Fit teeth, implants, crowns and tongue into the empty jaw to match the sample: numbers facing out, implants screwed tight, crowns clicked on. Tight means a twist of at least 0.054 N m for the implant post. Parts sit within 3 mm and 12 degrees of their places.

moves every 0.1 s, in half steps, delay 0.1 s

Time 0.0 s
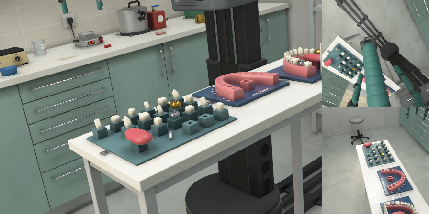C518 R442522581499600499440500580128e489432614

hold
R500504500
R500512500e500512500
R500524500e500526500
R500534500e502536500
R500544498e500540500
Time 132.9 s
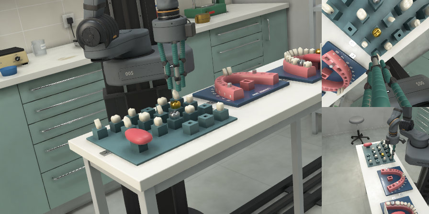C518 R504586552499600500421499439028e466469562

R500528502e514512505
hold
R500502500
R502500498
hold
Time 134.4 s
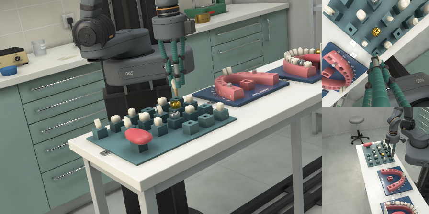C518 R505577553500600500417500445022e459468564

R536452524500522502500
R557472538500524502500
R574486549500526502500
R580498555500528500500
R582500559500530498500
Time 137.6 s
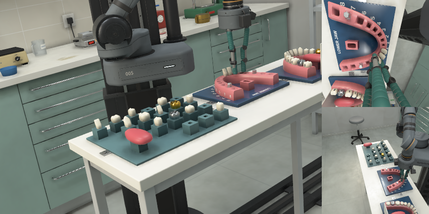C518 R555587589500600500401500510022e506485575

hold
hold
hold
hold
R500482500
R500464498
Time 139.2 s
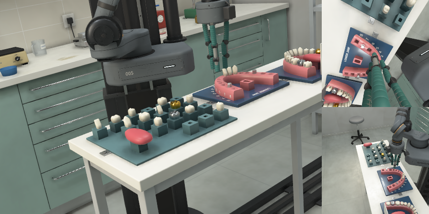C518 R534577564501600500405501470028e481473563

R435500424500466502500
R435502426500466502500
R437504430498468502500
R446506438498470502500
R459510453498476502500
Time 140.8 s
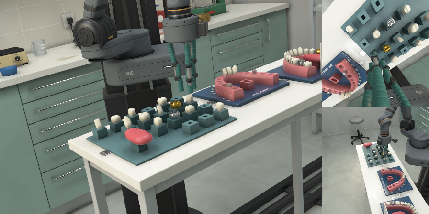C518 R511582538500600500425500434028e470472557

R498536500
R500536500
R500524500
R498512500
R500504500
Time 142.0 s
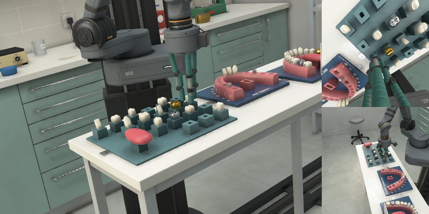C518 R511589538500600500425500434019e474474555

hold
hold
R500496500
R500478500
R500456502500502500500
R504434504498514500500
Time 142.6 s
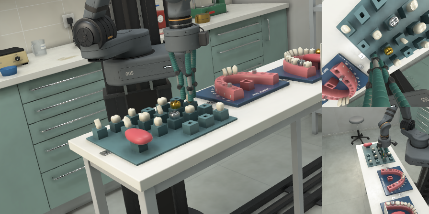C518 R511586538500600500425500434018e471472557

R511424509498526502500
R524436524500530502500
R539456539500530502500
R554478556500532500500
R565494568500534500500
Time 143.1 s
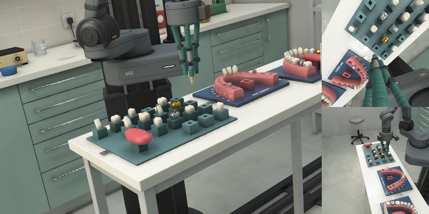C518 R518570545500600500411500454018e469469560

R569500573500536500500
R571500575500538500500
R571500573500538500500e559518518
R569500575500538500500
R567502576500538498500
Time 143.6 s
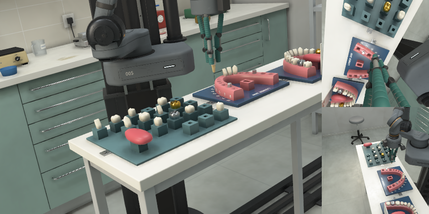C518 R535570563499600499401499484018e482472563

R571504573502536498500
R569504569502536498500
R563506566500534498500
R548510553500526498500
R533514536500518498500
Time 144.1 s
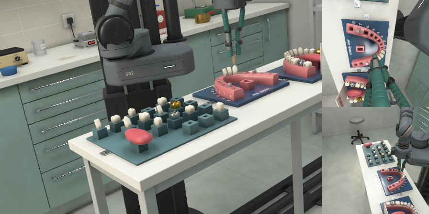C518 R553570583499600500402499518018e500478570

R517516515502510498500
R506516504
R500510498
R500506500500500498500
hold
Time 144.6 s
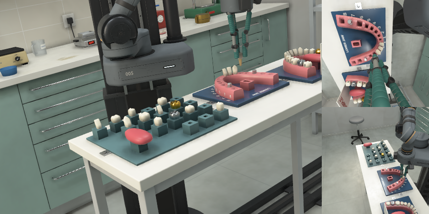C518 R557574588499600500404499527018e505481573

hold
hold
R498522500
R498542500
R498544500
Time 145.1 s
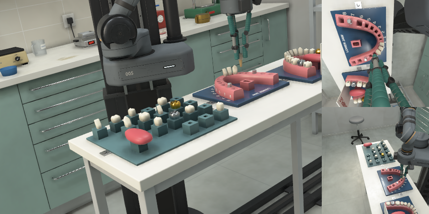C518 R557578588499600500404499527018e506482573

R500534500
R500530500
R500526500
R500516500
R500504500
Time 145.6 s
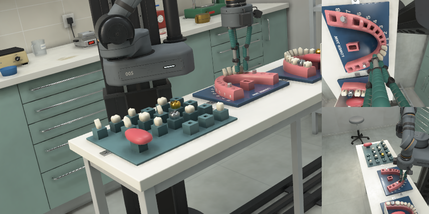C518 R557587588499600500404499527018e508485574

hold
hold
R500500500500500500506
hold
hold
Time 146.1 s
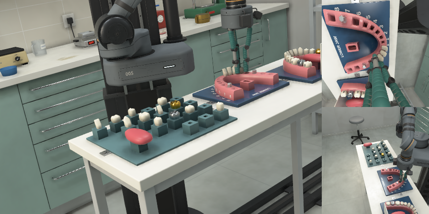C518 R557587588500600500404500527024e508485574

hold
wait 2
R500480500
R500462500
R492460495500496500500
R481466487500490500500
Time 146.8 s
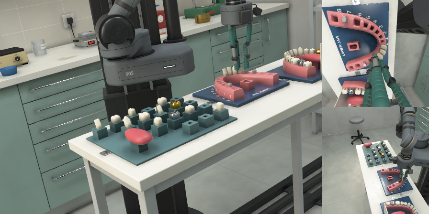C518 R557583588500600500404500527024e506483573

R458476471500484500500
R437488456500480502500
R422494445500476502500
R416498442500474502500
R414500440500472502500
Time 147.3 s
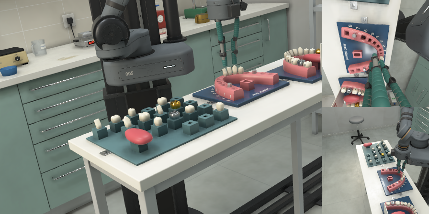C518 R544577579500600500401500511024e493476569

R414500440500472502500
R414498440500474502500
R414498440500474502500
R414500440500472502500
R414500440500472502503
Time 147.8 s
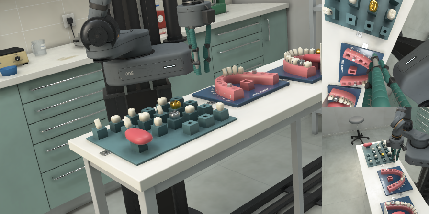C518 R521577562500600500401500485024e472470564

R416500440500474502500
R414500440500474502500
R414500440498472502500
R416500440498472502500
R416500440500474502500
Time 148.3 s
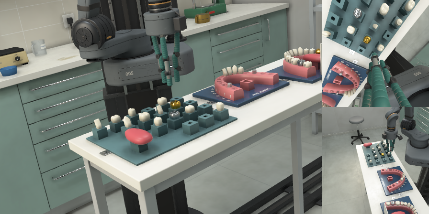C518 R495577544501600501410501457027e451468565

R416502440500474502500
R418504441498474502500
R426506445498476502500
R445508456498482502500
R464512470498486502500
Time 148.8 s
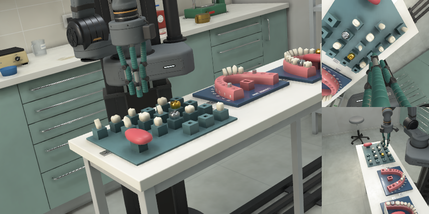C518 R475578530501600501421501439027e446468566

R481514483
R494514494
R500512498
hold
R500504500
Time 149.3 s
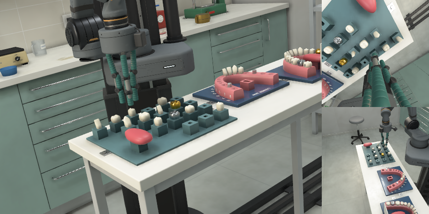C518 R469581525500600500425500434027e446469563

R500502500
hold
hold
R500514500
R500528500
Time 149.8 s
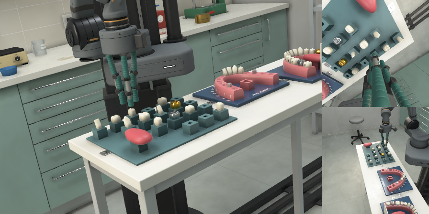C518 R469583526500600500425500434027e447469562

R500526500
R500520502
hold
R500502500
hold
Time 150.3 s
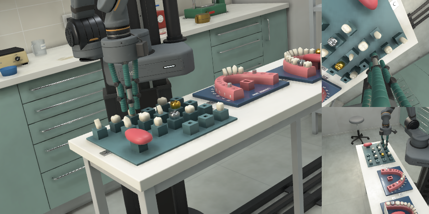C518 R470587526500600500425500434027e449470559

hold
R500500500500500500489
hold
hold
hold
hold
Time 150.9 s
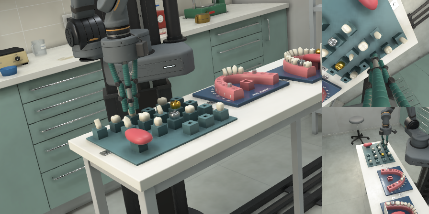C518 R470587526500600500425500434019e449470559

hold
R500490500
R500470500
R502448500500504500500
R504430502500514500500
R515430509500520500500
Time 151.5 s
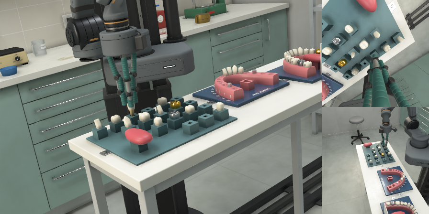C518 R470581526500600500424500435019e446468563

R531442518500522502500
R550464531500522502500
R569482543500524502500
R580494553502526500500
R586500554502528500500
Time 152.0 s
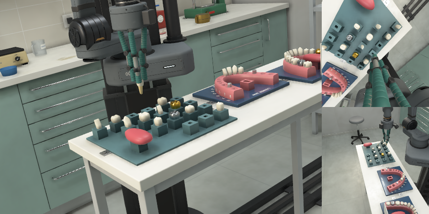C518 R480568532499600499413499452019e443467570

R586502556502530500500
R586500556500528498500
R588500556500528498500e553504486
R588500556502528498500
R586502558502528498500
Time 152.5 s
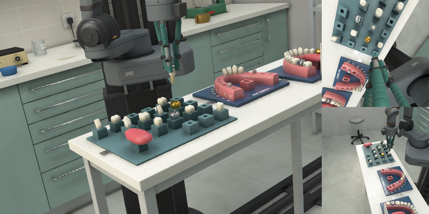C518 R504568547499600499403499476019e454467565

R588502554500528498500
R590502554500528498500
R588500556502528498500
R586500556502528498500
R588502556500528498500
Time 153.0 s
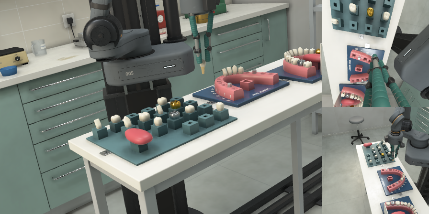C518 R530568565498600500400498506019e479471564

R588502556500528498500
R588502556500528496500
R584504554500528496500
R577506549500526498500
R567508542500522498500
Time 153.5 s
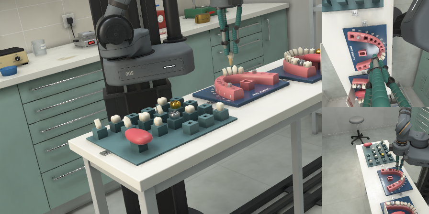C518 R553568580499600500405499532019e501477569

R550512531500516498500
R529514518502508498500
R510516505
R500514500500500498500
R498508500
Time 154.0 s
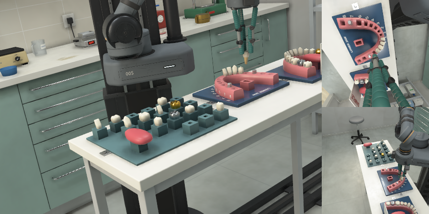C518 R562572586499600500409499541019e509481572

R500504500500500498500
hold
hold
hold
hold
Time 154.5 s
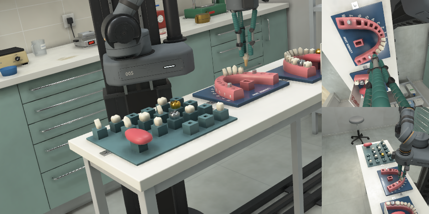C518 R562573586500600500409500542019e508481572

R500522498
R500542498
R500542500
R500532500e502518504
R498528500
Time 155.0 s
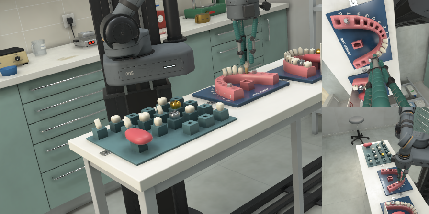C518 R562581586499600500409499542019e510484572

R498526500
R500516500
hold
hold
R500500500500500500506
hold
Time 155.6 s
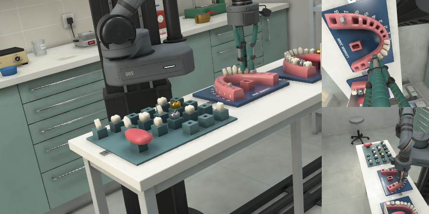C518 R562585586500600500409500542019e510486573

hold
hold
hold
hold
R500482500
R498464496500496500500
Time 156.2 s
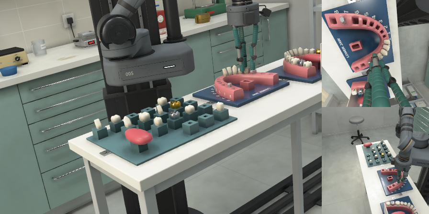C518 R562585586500600500409500542025e511486573

R485464485500488500500
R468472470500480500503
R449482453500472500500
R436492444502466502500
R430498439502464502500
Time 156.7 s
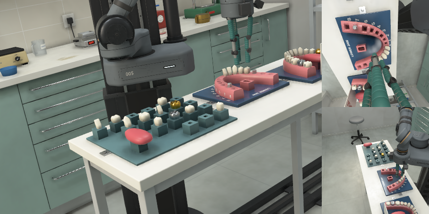C518 R554577578500600500403500525028e499479568

R430500437500464502500
R430500437500464500500
R429500435500462500504
R428498437500462502500
R428500437500462502504
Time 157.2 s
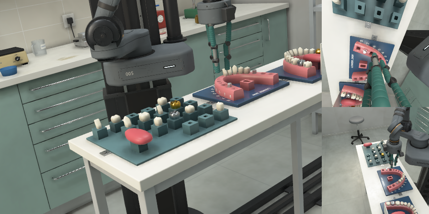C518 R536577562501600501400501493029e485474563

R430500437500464502500
R430500437498464502500
R430500437498462502500
R432502439500462502503
R432504439500464502500
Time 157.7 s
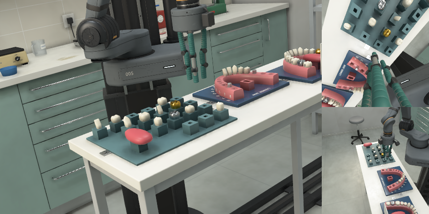C518 R515577543500600500410500455033e467470559

R434506442500466502500
R449508453500472502500
R464512466498480500500
R483516483498488500500
R496516496
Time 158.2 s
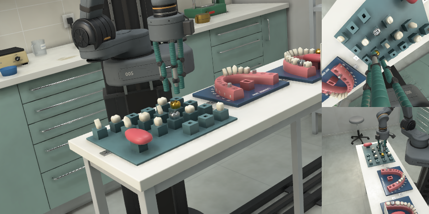C518 R501579530500600501425501434035e462470557

R500512500
hold
R500502500
hold
hold
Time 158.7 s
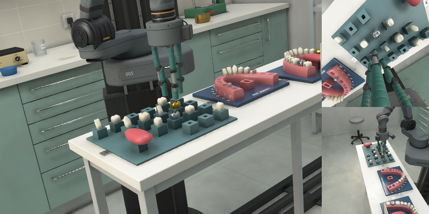C518 R501582530500600500425500434036e463471556

hold
R500518500
R500536500
R500536500
R500526500
R498514500
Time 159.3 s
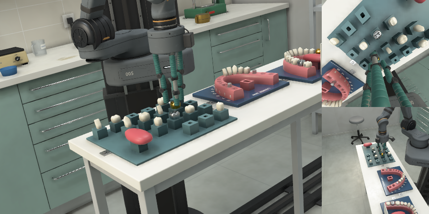C518 R501587530500600500425500434035e466472554

hold
hold
hold
R502500500500500500489
hold
R500500500
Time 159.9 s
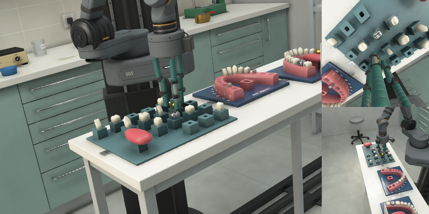C518 R501589530500600500425500434035e467473553

hold
R500496500
R500478500
R502456500500502500500
R504436502500514500500
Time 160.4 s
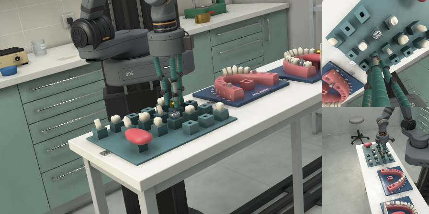C518 R501587530500600500425500434028e466472554

R511426507500528502500
R525434518500532502500
R542454531500530502500
R559476546500532502500
R572492555500536500500
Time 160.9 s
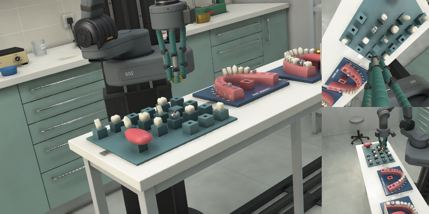C518 R507570535500600500411500454027e463469560

R576498559500536500500
R576500559500536500500
R576500559500536498500
R574500557500536498500e553514510
R574500557500538498500
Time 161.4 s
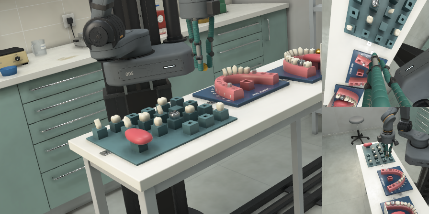C518 R528569551499600500401499487027e478471560

R574502559500538498500
R578502559500536498500
R576500557500536498500
R574500557500536498500
R574502557500538498500
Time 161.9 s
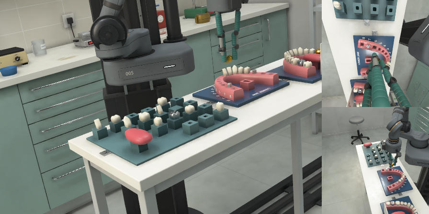C518 R549569568499600500403499522028e496476565

R574506555500536498500
R570508553500534498500
R555510542500526498500
R538512529500518496500
R519514513500510496500
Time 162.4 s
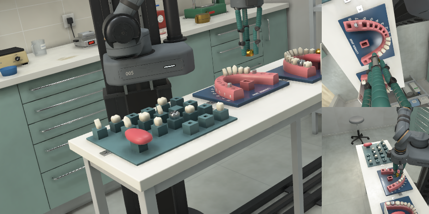C518 R566572581498600500413499550027e512483570

R502514504
R498510500
R500506500
R500504500
hold
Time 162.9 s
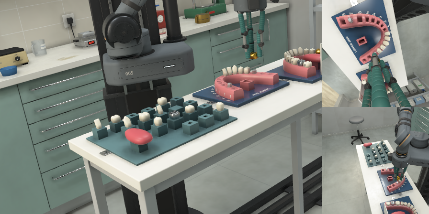C518 R568574582500600500415500552027e513483571

hold
hold
R500518500
R500536500
R498542500
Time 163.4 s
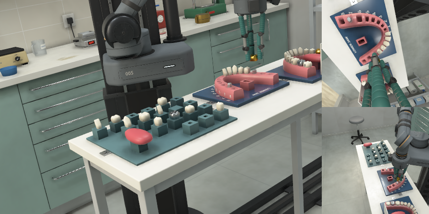C518 R567577582500600500415500552027e513484571

R498534500
R498528500
R500522500
R500520500
R500518500
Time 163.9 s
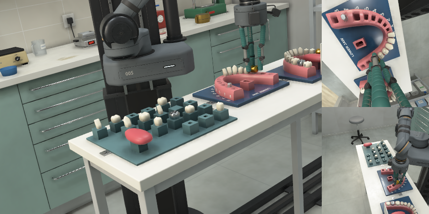C518 R567586582500600500415500552027e515487571

hold
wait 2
R498502500
R498498500
R498496500
hold
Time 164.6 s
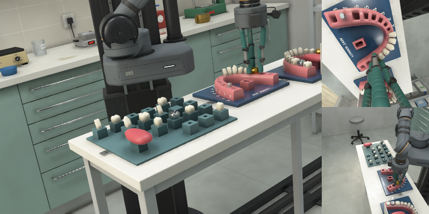C518 R567587582500600500415500552028e515488572

hold
R498498500
R498500500
hold
hold
R498502500500500502510
R498502500500500502506
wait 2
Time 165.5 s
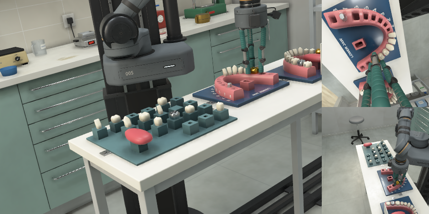C518 R567587582499600500415500552034e515488571

hold
hold
R502478502
R500458500
R490456495500492500500
R475466486500484500500
